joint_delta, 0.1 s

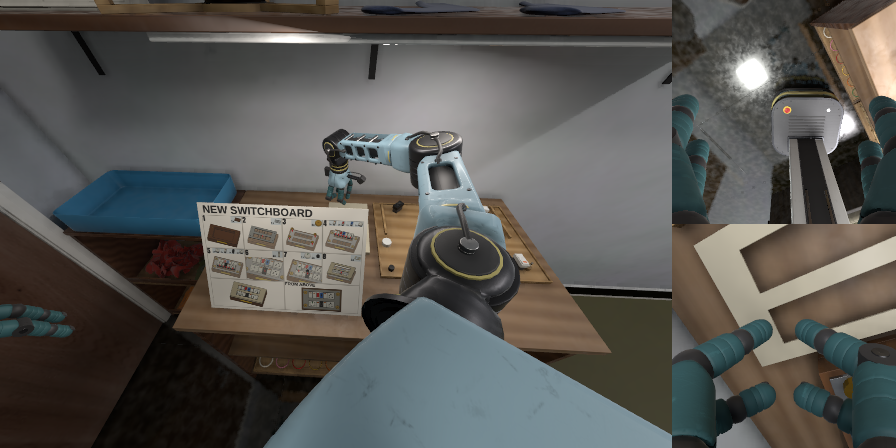R joints 86 75 -102 66 -92 72 73, 460 -602 99, 1 -14 -99, -16 98 -14, 15, tips 19 -15 131, 19 15 131, -19 14 109, -19 -13 109. L joints 118 30 -115 84 -65 83 -42, 523 141 271, 0 0 -100, 0 -100 0, 112, tips 19 66 131, 19 -66 131, -19 -66 131, -19 66 131. Torso joints 703. Base. Head -54 46. Camera 101 -68 624, 40 -57 -72, -81 -58 0

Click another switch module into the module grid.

R499498500497501500499501t500499500i500501501m500500500r500500500 L499499500500500499500500 B500501489 E501500
